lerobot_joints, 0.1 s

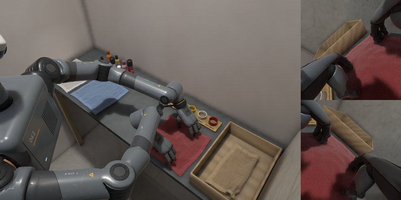R joints 75 11 -83 70 -136 93 -62, 520 77 21, 0 -1 -100, 77 -64 1, 58, tips 17 9 124, 27 84 124, 6 84 125, -16 85 121. L joints 37 48 -44 85 73 -51 -22, 639 198 19, 0 0 -100, -64 77 0, 58, tips 17 -9 123, 27 -84 125, 6 -84 125, -16 -84 121. Torso joints 666. Base. Camera 465 -453 933, 1 69 -72, 100 -6 -4
{"right_j1.pos": 74.6, "right_j2.pos": 11.0, "right_j3.pos": -83.3, "right_j4.pos": 70.3, "right_j5.pos": -136.4, "right_j6.pos": 93.2, "right_j7.pos": -62.4, "right_grip.pos": 61, "right_thumb_x.pos": 16.6, "right_thumb_y.pos": 9.2, "right_thumb_z.pos": 123.5, "right_index_x.pos": 27.0, "right_index_y.pos": 84.1, "right_index_z.pos": 124.4, "right_middle_x.pos": 5.6, "right_middle_y.pos": 84.0, "right_middle_z.pos": 124.6, "right_ring_x.pos": -16.0, "right_ring_y.pos": 84.6, "right_ring_z.pos": 121.4, "left_j1.pos": 37.1, "left_j2.pos": 47.8, "left_j3.pos": -43.6, "left_j4.pos": 84.7, "left_j5.pos": 73.2, "left_j6.pos": -50.9, "left_j7.pos": -22.4, "left_grip.pos": 61, "left_thumb_x.pos": 17.3, "left_thumb_y.pos": -9.1, "left_thumb_z.pos": 123.2, "left_index_x.pos": 26.9, "left_index_y.pos": -83.8, "left_index_z.pos": 124.6, "left_middle_x.pos": 5.6, "left_middle_y.pos": -83.7, "left_middle_z.pos": 124.7, "left_ring_x.pos": -15.9, "left_ring_y.pos": -84.0, "left_ring_z.pos": 120.8, "t1.pos": 666.1, "forward.pos": 0.0, "left.pos": 0.0, "turn_left.pos": 0.0}

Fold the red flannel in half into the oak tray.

{"right_j1.pos": 74.3, "right_j2.pos": 10.7, "right_j3.pos": -83.5, "right_j4.pos": 69.6, "right_j5.pos": -136.6, "right_j6.pos": 92.7, "right_j7.pos": -62.5, "right_grip.pos": 60, "right_thumb_x.pos": 16.5, "right_thumb_y.pos": 9.5, "right_thumb_z.pos": 123.5, "right_index_x.pos": 27.0, "right_index_y.pos": 83.9, "right_index_z.pos": 124.4, "right_middle_x.pos": 5.6, "right_middle_y.pos": 83.8, "right_middle_z.pos": 124.5, "right_ring_x.pos": -16.0, "right_ring_y.pos": 84.4, "right_ring_z.pos": 121.4, "left_j1.pos": 37.2, "left_j2.pos": 47.3, "left_j3.pos": -43.8, "left_j4.pos": 83.8, "left_j5.pos": 73.2, "left_j6.pos": -50.6, "left_j7.pos": -22.9, "left_grip.pos": 60, "left_thumb_x.pos": 17.2, "left_thumb_y.pos": -9.4, "left_thumb_z.pos": 123.2, "left_index_x.pos": 27.0, "left_index_y.pos": -83.8, "left_index_z.pos": 124.6, "left_middle_x.pos": 5.6, "left_middle_y.pos": -83.8, "left_middle_z.pos": 124.8, "left_ring_x.pos": -16.0, "left_ring_y.pos": -83.8, "left_ring_z.pos": 120.8, "t1.pos": 666.0, "forward.pos": -0.1, "left.pos": 0.0, "turn_left.pos": 0.0}
